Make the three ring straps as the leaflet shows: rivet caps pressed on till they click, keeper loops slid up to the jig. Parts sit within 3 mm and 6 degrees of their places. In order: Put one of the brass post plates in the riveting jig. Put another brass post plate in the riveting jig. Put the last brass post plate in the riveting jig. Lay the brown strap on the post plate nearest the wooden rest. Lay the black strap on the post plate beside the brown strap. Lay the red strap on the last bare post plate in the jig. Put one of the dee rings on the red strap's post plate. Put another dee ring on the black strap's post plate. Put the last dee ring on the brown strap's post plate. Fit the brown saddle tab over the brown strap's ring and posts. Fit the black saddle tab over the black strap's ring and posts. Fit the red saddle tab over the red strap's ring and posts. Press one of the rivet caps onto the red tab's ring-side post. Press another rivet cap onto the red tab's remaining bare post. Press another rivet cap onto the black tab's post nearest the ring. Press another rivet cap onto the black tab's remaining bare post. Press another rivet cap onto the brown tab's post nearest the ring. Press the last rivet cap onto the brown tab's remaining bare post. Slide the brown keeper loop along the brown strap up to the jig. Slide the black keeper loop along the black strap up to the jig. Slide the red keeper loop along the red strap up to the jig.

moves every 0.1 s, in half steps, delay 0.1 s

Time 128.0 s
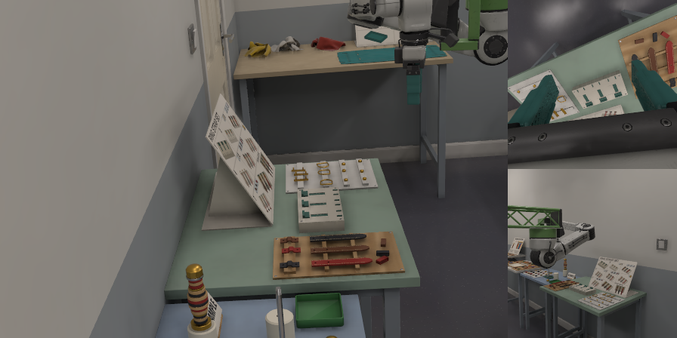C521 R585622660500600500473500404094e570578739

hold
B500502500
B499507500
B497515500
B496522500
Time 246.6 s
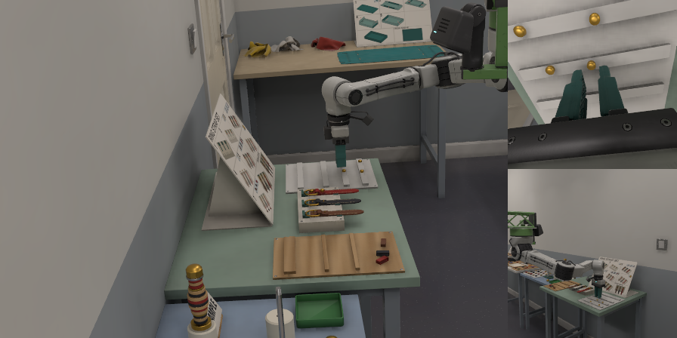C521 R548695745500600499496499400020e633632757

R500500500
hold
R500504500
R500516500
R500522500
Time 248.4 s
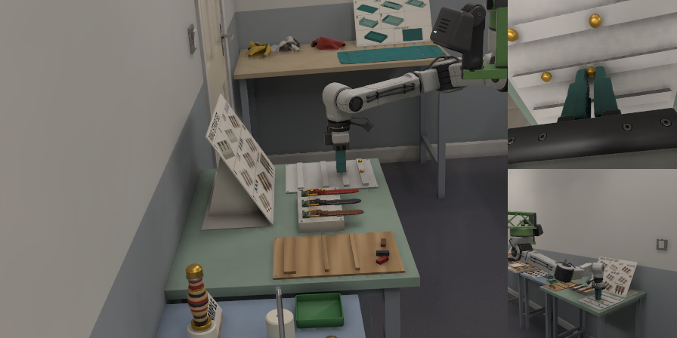C521 R548700745500600500496500400011e633634756

R502488499
R498474494
R490460475
R479454451
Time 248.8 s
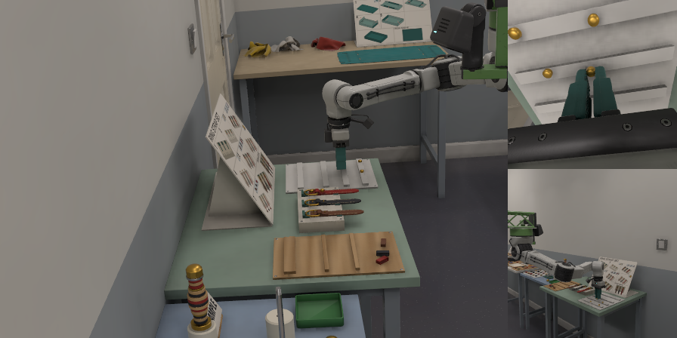C521 R547696744500600500496500400010e633633756

R470460428e454476494
R462472411
R458482405
R458488402
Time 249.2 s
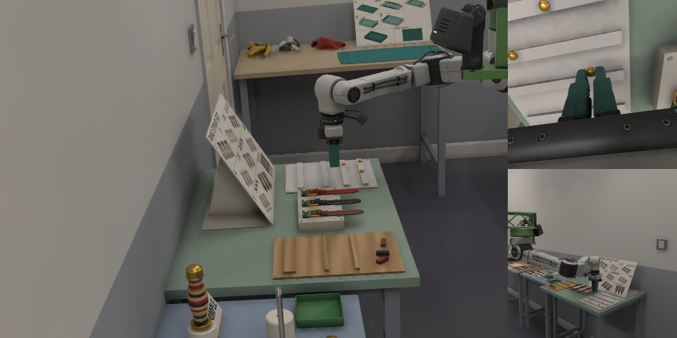C521 R540689729500600500496500400010e624630755

R459494403
R459498403e428500466
R459500403
R459500403
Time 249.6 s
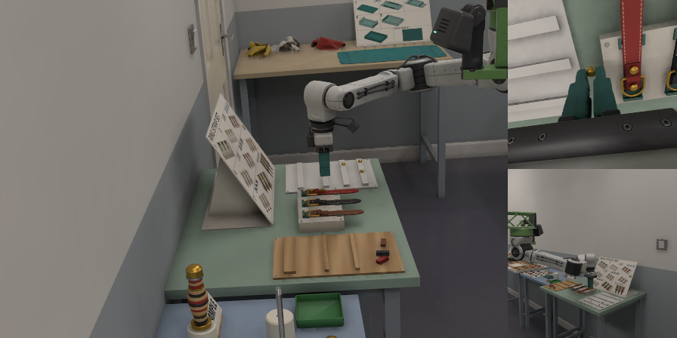C521 R531688709500600500496500400010e610630749

R458500402
R460500405e431500449
R464504417e440498452
R471508430e451502457
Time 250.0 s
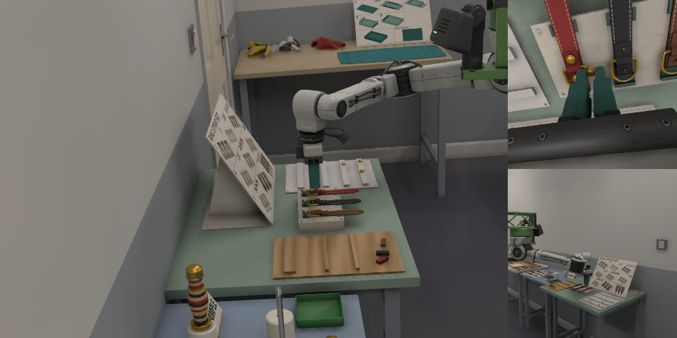C521 R522688689500600500496500400010e594631739

R480512453
R490514475
R496508491
hold
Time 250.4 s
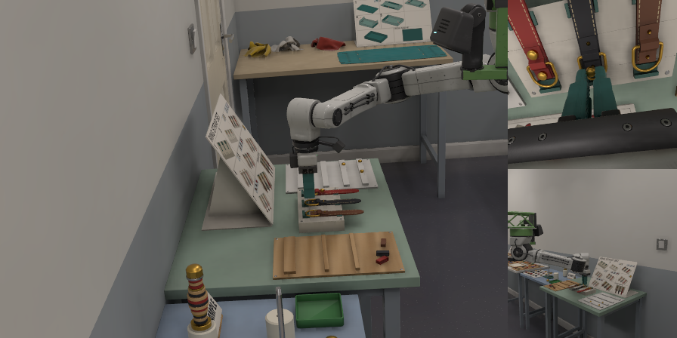C521 R519691680500600500496500400010e587632733

R500500500
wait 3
R500506500
R500514500
R500518500
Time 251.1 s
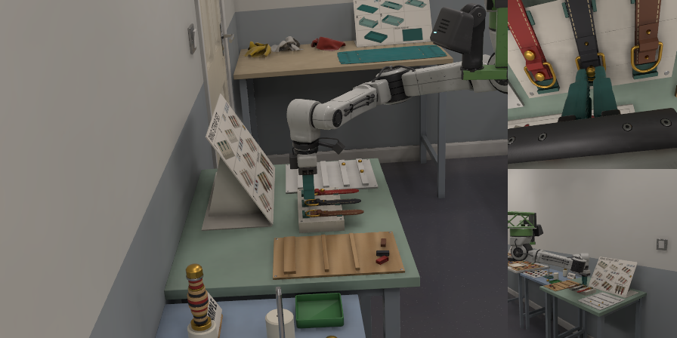C521 R518691680500600500496500400010e587633732

R500516500
R500512500
R500516500
hold
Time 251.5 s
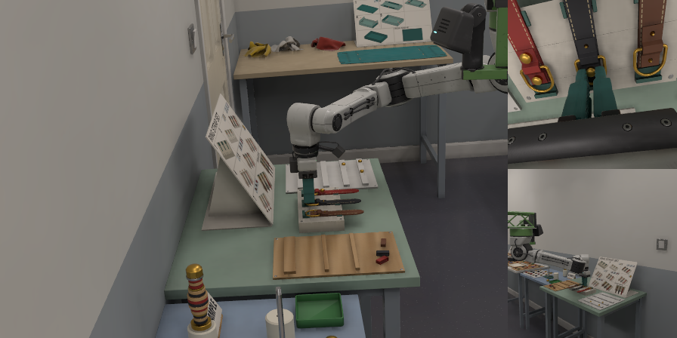C521 R518694680500600500496500400010e587634732

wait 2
R500506500
R500498500
R500496500
hold
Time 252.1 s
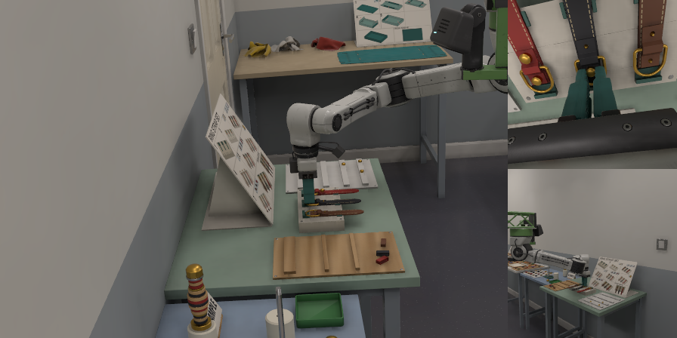C521 R518694680500600500496500400010e587634732

hold
hold
hold
R500500500500500500510
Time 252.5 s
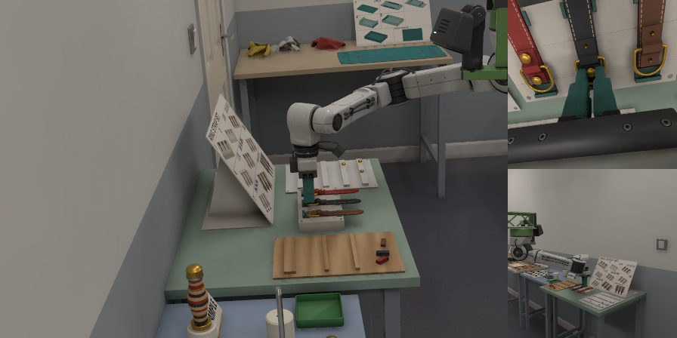C521 R518694680500600500496500400010e587634732

R500502500
hold
hold
hold
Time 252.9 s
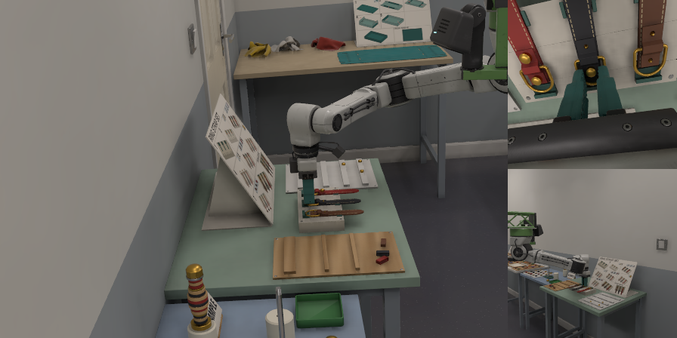C521 R518694680500600500496500400021e587635732

hold
hold
R501486502
R505474506
R520472527e518480524
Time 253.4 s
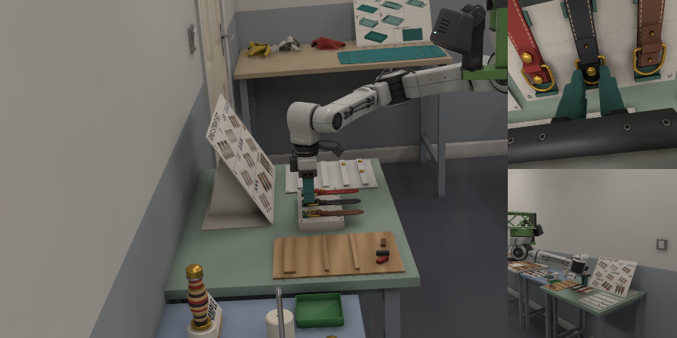C521 R518692680500600500496500400020e587634732

R538480549
R553486573
R563494583
R569498591e588498560
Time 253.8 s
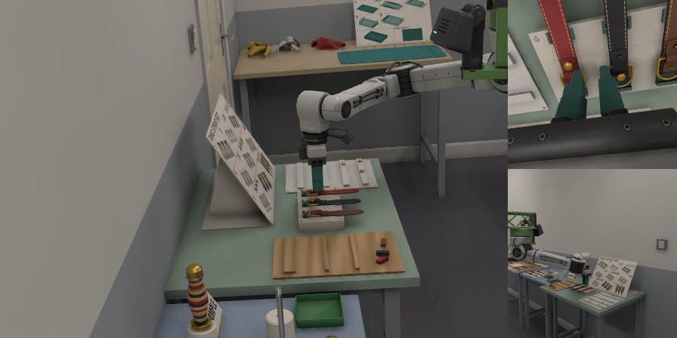C521 R527688692499600500496500400020e595632740

R569500591e589494554
R566500590e589494547
R566500590e591496540
R566500590e592496534
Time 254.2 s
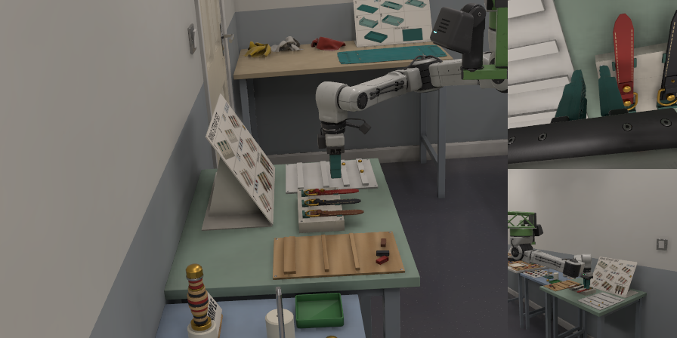C521 R541688710499600500496500400020e615631751

R566500590e593496529
R566504590e591496523
R567508588e589496517
R559518578e580498511
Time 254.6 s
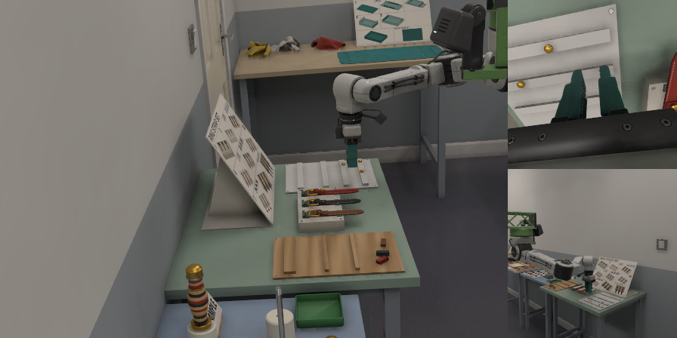C521 R556689729499600500496500400020e635631757

R547524565e562506504
R531526542
R517524520
R505514506502500499500
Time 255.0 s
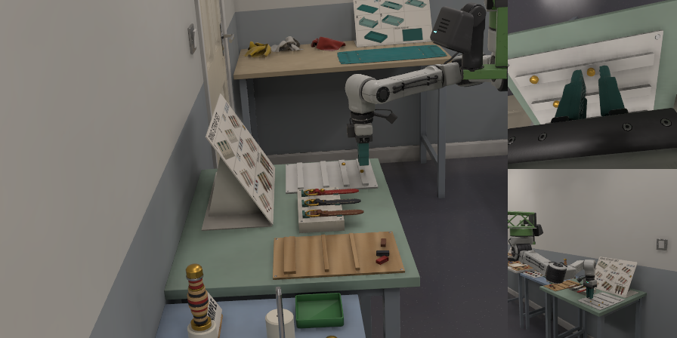C521 R565694740500600500496500400020e649632758

hold
hold
hold
R502510499
R502522499
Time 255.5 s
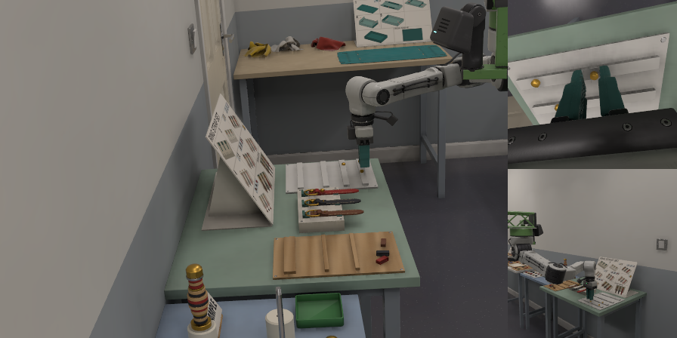C521 R565695741500600500496500400020e649633758

R500524500
R500516500
R500508500
R500504500
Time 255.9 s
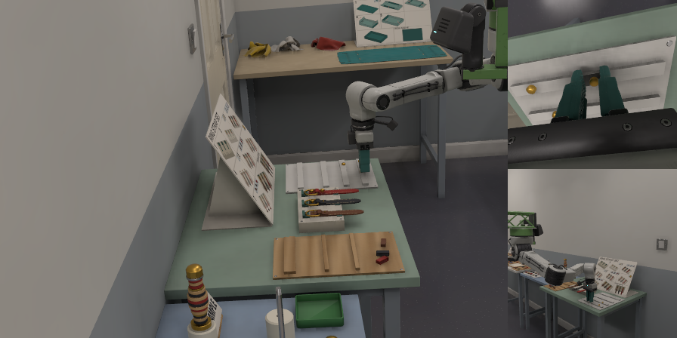C521 R565699741500600500496500400020e649635757

hold
hold
R500498500
hold
R500498500500500500480
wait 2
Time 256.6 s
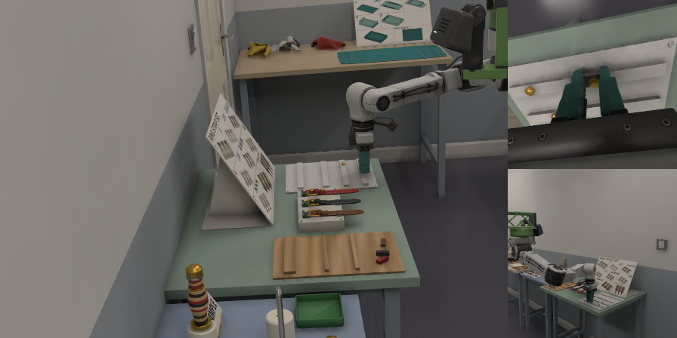C521 R565700741500600500496500400020e649635757

hold
hold
hold
R500498500
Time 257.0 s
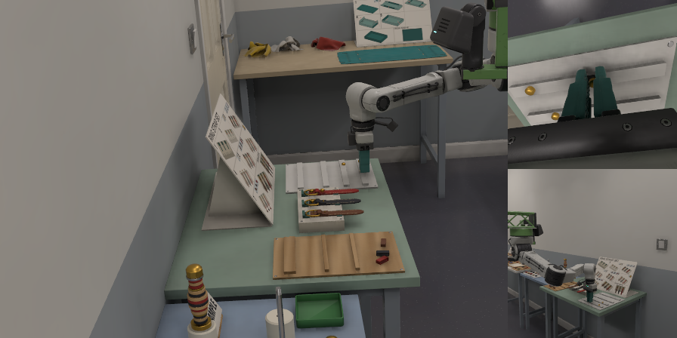C521 R565700741500600500496500400011e649635757

R500488500
R498474494
R487462475
R476456453
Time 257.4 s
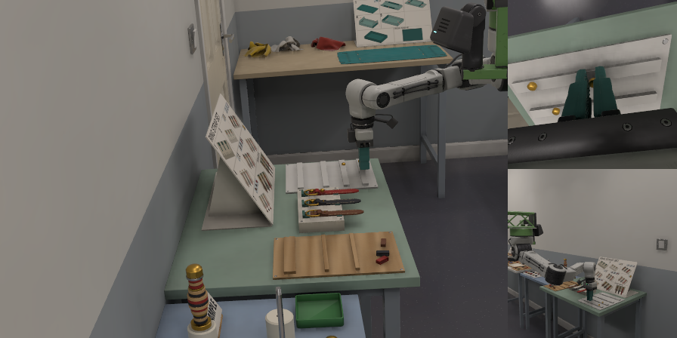C521 R564696740500600500496500400011e649634758

R462460431e443482500
R455470419e429488495
R451482409e419498487
R450490408e417504481
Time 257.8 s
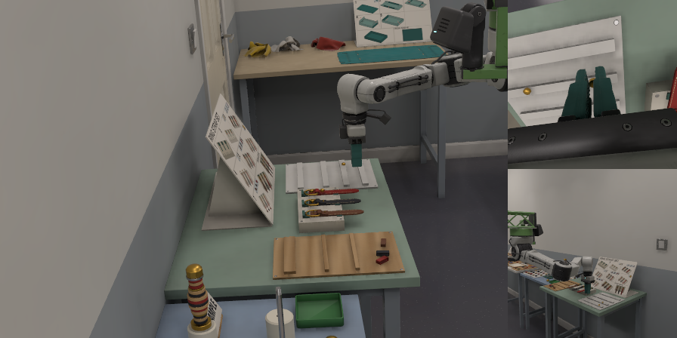C521 R556689725500600501496501400010e638631758

R450496408e416506477
R450498408e418506473
R450498408e415508465
R450498408e417506461
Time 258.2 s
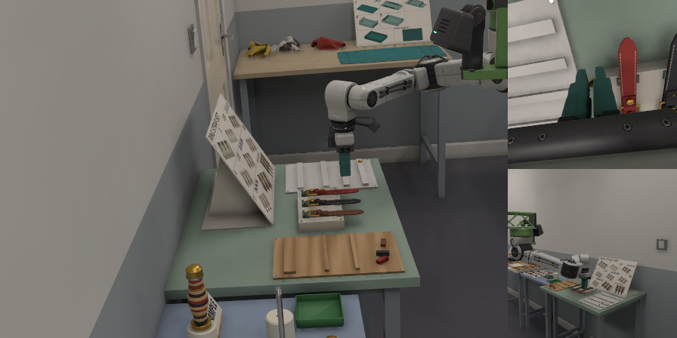C521 R545688706501600500496500400010e620632753

R450500408e419506457
R452500411e420504452
R457504420e431504454
R464508434e446504460
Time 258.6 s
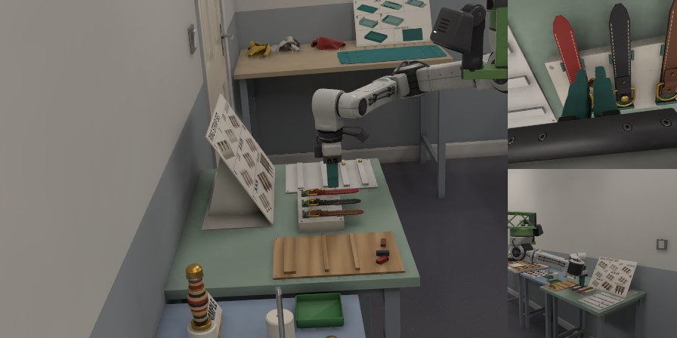C521 R535688688501600500496500400010e602633744

R478512457
R488514477
R496510491
hold
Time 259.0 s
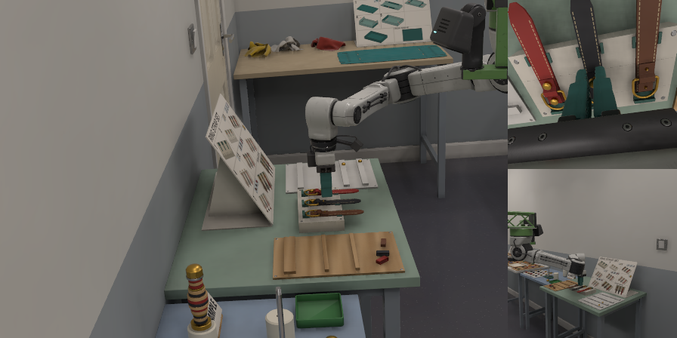C521 R530691680500600500496500400010e594634738

R500500500
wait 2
R500506500
R500514500
R500518500
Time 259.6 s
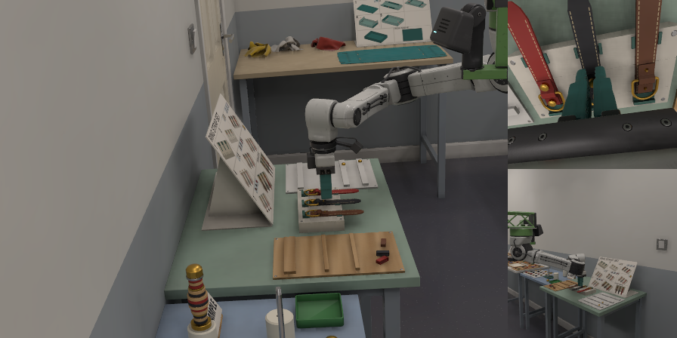C521 R530692679500600500496500400010e593635737

R500514500
R500512500
R500516500
hold
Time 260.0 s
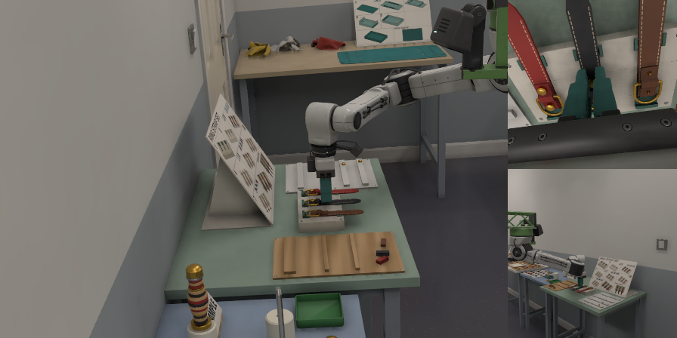C521 R530694679500600500496500400010e594636737

hold
R500506500
R500498500
hold
R500498500
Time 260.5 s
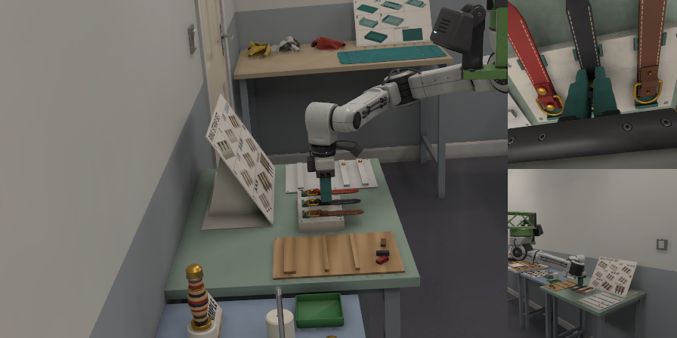C521 R530694679500600500496500400010e594636737

hold
hold
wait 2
R500496500
hold
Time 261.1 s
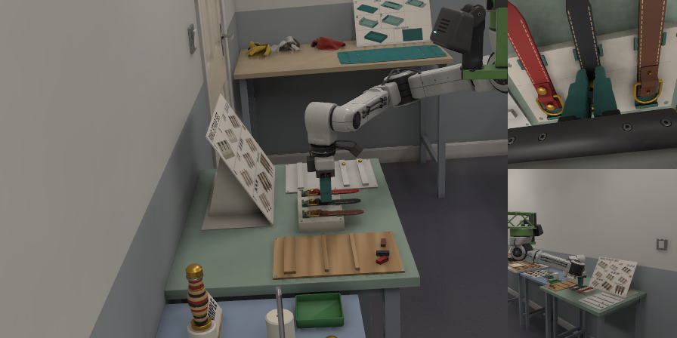C521 R530694679500600500496500400010e594636737

hold
hold
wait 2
R502502499500500500510
R502504499
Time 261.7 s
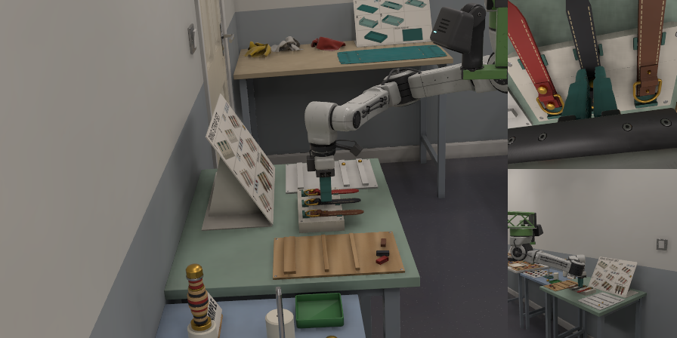C521 R530693679500600500496500400010e594636737

hold
hold
hold
hold
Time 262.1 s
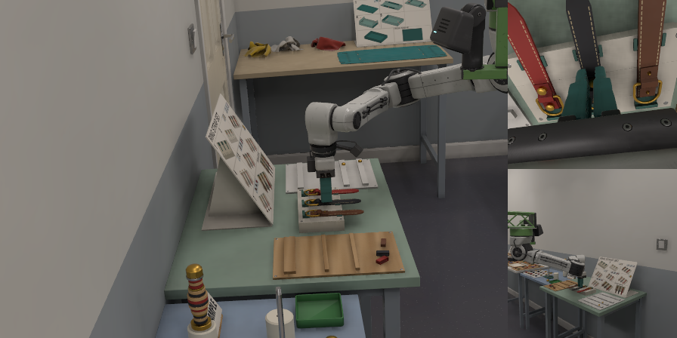C521 R530694679500600500496500400010e594637737

hold
hold
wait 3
R501488502
R502476506
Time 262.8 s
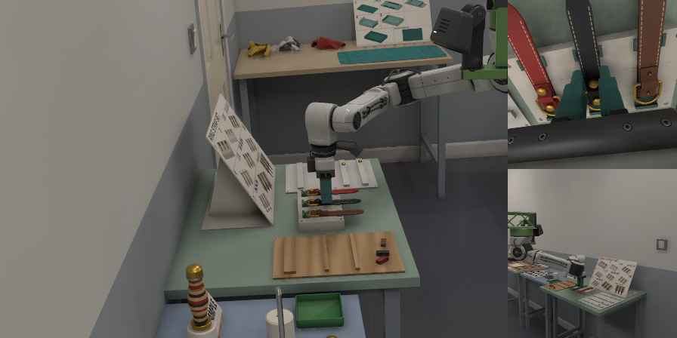C521 R530694679500600500496500400020e594637737

R506472528
R511476552e531478532
R516484580
R522492595
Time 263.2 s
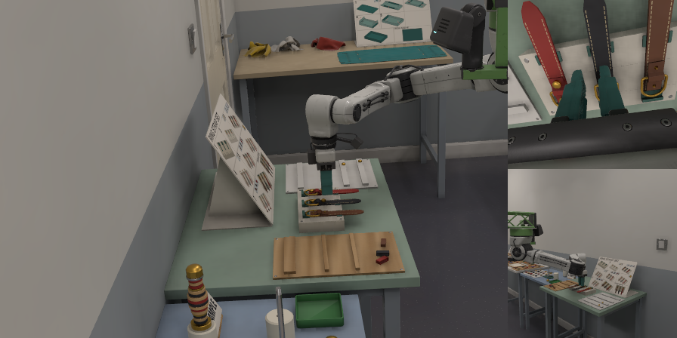C521 R531689685500600500496500400020e597634740

R524498604
R524500604e567488540
R523500602
R524498604
